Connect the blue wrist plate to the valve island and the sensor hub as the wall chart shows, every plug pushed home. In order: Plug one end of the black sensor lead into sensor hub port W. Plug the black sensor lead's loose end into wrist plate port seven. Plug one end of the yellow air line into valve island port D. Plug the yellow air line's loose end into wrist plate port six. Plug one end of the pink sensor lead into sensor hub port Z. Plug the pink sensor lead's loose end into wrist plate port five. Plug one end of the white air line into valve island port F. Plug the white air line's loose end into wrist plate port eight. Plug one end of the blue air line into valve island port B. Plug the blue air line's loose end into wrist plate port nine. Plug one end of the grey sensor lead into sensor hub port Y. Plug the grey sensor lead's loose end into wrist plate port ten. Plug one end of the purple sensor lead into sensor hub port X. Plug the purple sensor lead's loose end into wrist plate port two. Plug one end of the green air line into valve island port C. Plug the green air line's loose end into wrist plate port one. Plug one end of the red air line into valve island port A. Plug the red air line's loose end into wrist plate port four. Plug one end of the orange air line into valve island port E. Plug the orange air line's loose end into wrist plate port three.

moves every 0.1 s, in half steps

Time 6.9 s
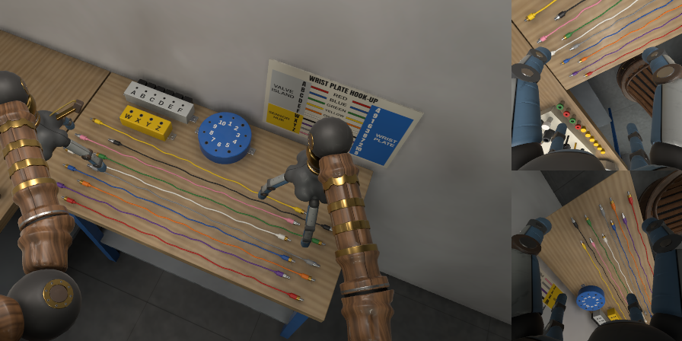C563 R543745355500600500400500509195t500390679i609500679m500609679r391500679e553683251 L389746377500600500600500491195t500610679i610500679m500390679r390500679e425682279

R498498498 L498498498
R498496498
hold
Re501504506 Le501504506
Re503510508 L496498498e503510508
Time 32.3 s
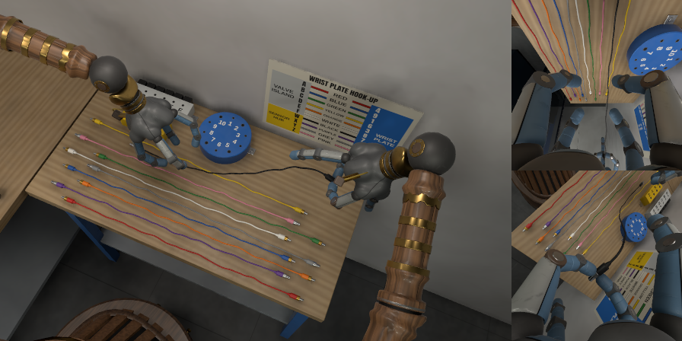C563 R556731362453585522537497593007t500486662i616500676m500512660r376500674e555701252 L460759394546586480472536589080t500550679i549500679m500450679r450500679e329665421

R477396503518492520500e516464502
R477396503520492520500e509478509
R475398503520490520500
R475398505520490518500
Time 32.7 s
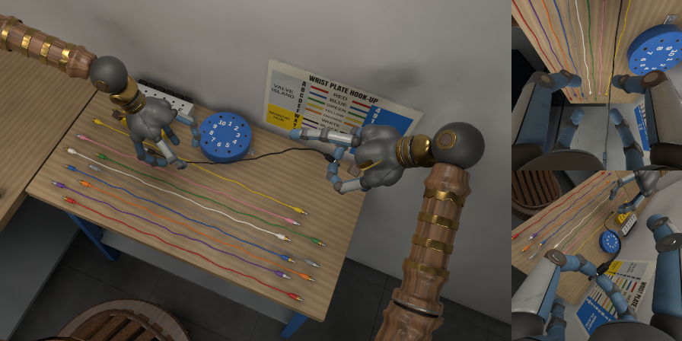C563 R552711363441576529533490594007t500486662i616500676m500512660r376500674e557695252 L460759394546586480472536589080t500550679i549500679m500450679r450500679e329665421

R475398505520490518500
R475398503522490519500e506482521
R475398505522490519500e506478521 L502498498
R475398505520490518500e503482527 L520498498
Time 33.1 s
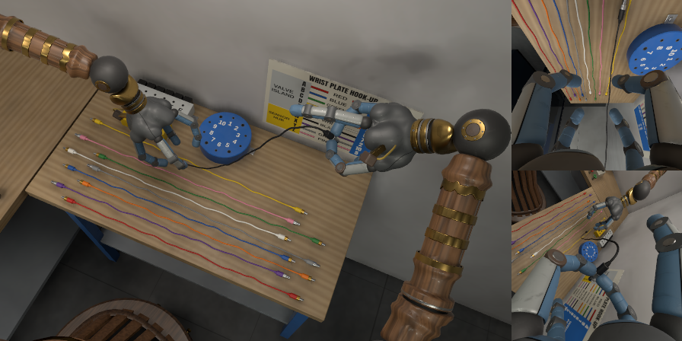C563 R547688364430563535528479594007t500486662i616500676m500512661r376500674e558691254 L461759394546586480472536589080t500550679i549500679m500450679r450500679e330665421

R475398503520490518500e502482530 L544502499502500502500
R477398505520490520500e502480530 L566504500
R479400506520490520500e500482532 L581506497502500504500
R479410504520490516500e499486528 L584512488504500504500
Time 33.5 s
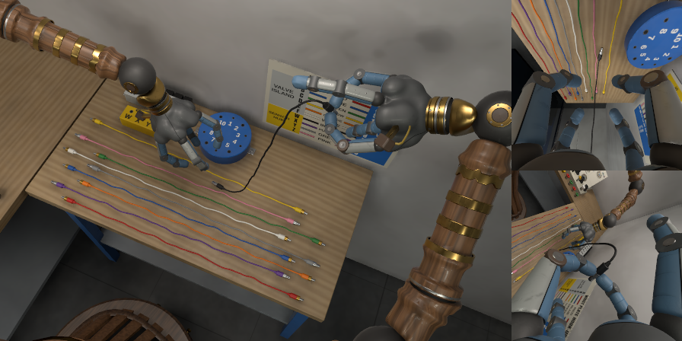C563 R541663366419546537524468592007t500486662i616500676m500512661r376500674e559687259 L477761394544588481471534589080t500550679i549500679m500450679r450500679e345667424

R482422502516492514500 L579518477504500502500
R484436502513494512500 L567528464e587524496
R484450502511496509500 L552536452502500500500
R486464500509496509500 L534536454
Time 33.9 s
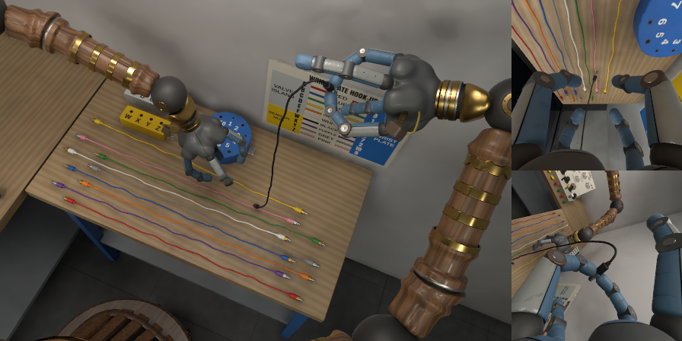C563 R538650366415537537522461589007t500486662i616500676m500512660r376500674e559684263 L492768385542589481471533590080t500550679i549500679m500450679r450500679e364671423

R490476501 L517532460502498500500
R494486501 L507522471
R494494499502500502500 L503512478
L497506490
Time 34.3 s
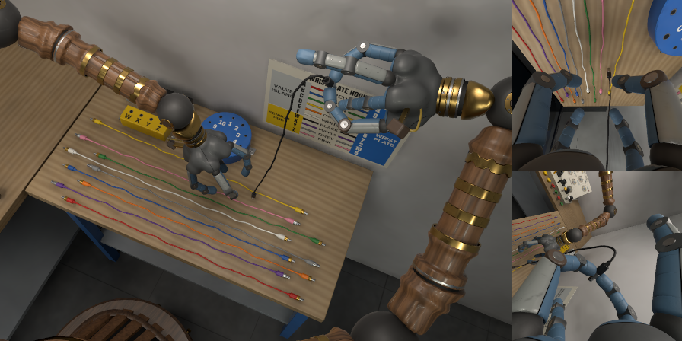C563 R538648366414534537522460589007t500485662i616500676m500512661r376500674e559684265 L494772380542589482470532590080t500550679i549500679m500450679r450500679e370676422

R496498500
L496498500
hold
hold
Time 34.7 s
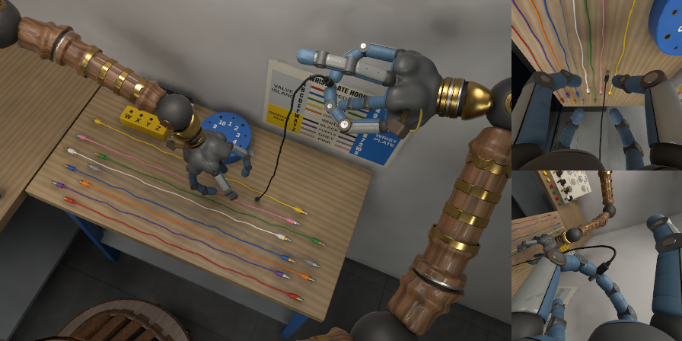C563 R538648366414534537523460589007t500486662i616500676m500512660r376500674e559684265 L494772380542589482470532590080t500550679i549500679m500450679r450500679e370676422

hold
R494498499
R492498499 L496498502
hold
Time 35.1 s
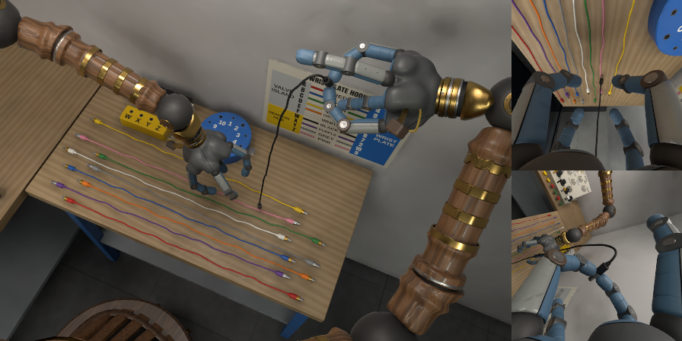C563 R537648366413534537522460589007t500486662i616500676m500512660r376500674e559685265 L494772380542589482470532590080t500550679i549500679m500450679r450500679e370676422

hold
hold
R496498500
hold
